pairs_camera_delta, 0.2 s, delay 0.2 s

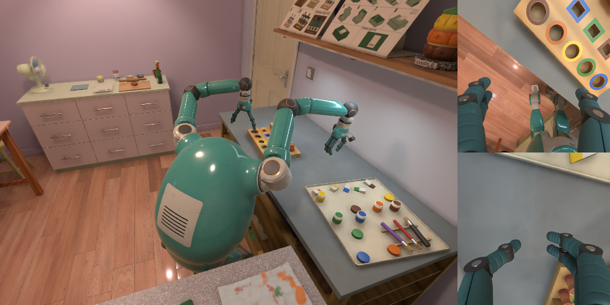R 545 -12 1233, -4 79 61, -90 24 -36, 39, tips 0 -29 146, 12 27 146, -12 28 147. L 86 -168 1393, -1 83 56, 81 34 -47, 126, tips 0 75 145, 12 -74 147, -12 -74 147. Base. Camera 796, 1 -83 -56

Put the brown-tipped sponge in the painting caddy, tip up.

R: position x=+0 y=+0 z=-1 rotation rx=-0.1 ry=+0.0 rz=+0.0 grip=+1 thumb thumb_x=+0 thumb_y=+0 thumb_z=+0 index index_x=+0 index_y=+0 index_z=+0 middle middle_x=+0 middle_y=+1 middle_z=+0 | L: position x=+0 y=+0 z=-1 rotation rx=+0.1 ry=+0.1 rz=-0.1 | base forward=+9 left=-7 turn_left=-6.3
